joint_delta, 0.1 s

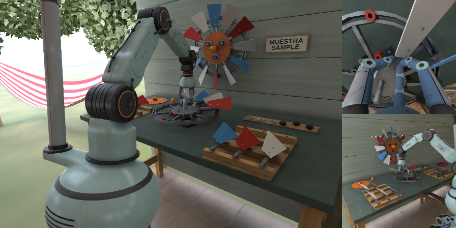R joints -2 32 80 3 54 73, 574 31 83, 7 5 -100, 29 -96 -3, 4, tips 0 -17 145, 5 5 144, -4 5 144. Torso joints 200. Base. Camera -488 -470 390, 82 48 -31, 49 -87 -6

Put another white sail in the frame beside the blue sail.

R500506503500491500526t500528482i469481469m529481469
